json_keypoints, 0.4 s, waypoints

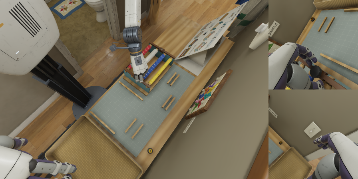R 445 -231 519, 0 0 -100, 100 0 0, 96, tips 15 -12 123, 21 106 124, 4 106 125, -13 107 122, -28 104 102. L 441 183 140, 0 1 -100, -69 72 1, 44, tips 15 -17 125, 23 -76 125, 6 -76 125, -10 -41 66, -22 -39 59. Base. Camera 593 -128 802, -18 32 -93, 90 44 -2
{"right": {"points": [445.0, -231.2, 639.5, 387.0, -231.1, 519.5, 503.0, -231.1, 519.4], "thumb": [15.0, -12.0, 123.1], "index": [21.1, 105.6, 124.2], "middle": [4.0, 106.3, 125.3], "ring": [-12.5, 106.7, 121.6], "little": [-28.1, 104.4, 102.2]}, "left": {"points": [441.9, 182.1, 260.0, 419.2, 205.9, 140.3, 463.3, 160.0, 139.7], "thumb": [15.1, -17.3, 124.6], "index": [23.5, -75.7, 125.2], "middle": [6.3, -76.2, 124.8], "ring": [-10.1, -40.6, 65.7], "little": [-21.7, -39.2, 59.4]}, "base": [0.0, 0.0, 0.000]}

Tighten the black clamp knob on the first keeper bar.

{"right": {"points": [445.0, -230.5, 639.5, 387.0, -230.5, 519.6, 503.0, -230.5, 519.5], "thumb": [14.9, -12.0, 123.1]}, "left": {"points": [441.4, 182.6, 259.6, 409.4, 185.4, 139.6, 473.3, 180.4, 139.6], "index": [23.4, -75.6, 125.3], "ring": [-10.0, -40.3, 65.1], "little": [-21.5, -39.3, 59.5]}, "base": [-0.1, -0.1, 0.000]}
